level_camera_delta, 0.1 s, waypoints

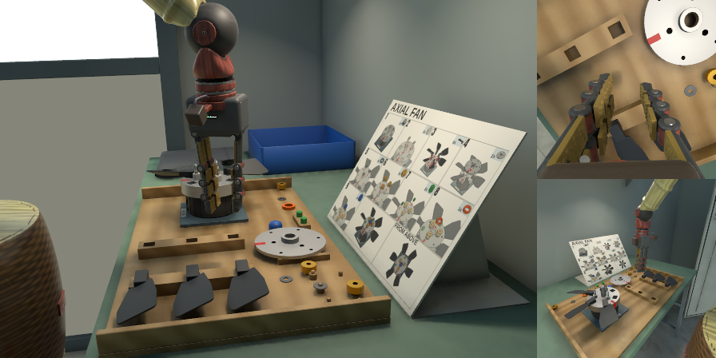R -84 252 764, 1 100 8, 97 1 -25, 31. Base. Camera 387, -1 28 96, 100 3 0

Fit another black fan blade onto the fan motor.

R524517436500461499500 B500500500
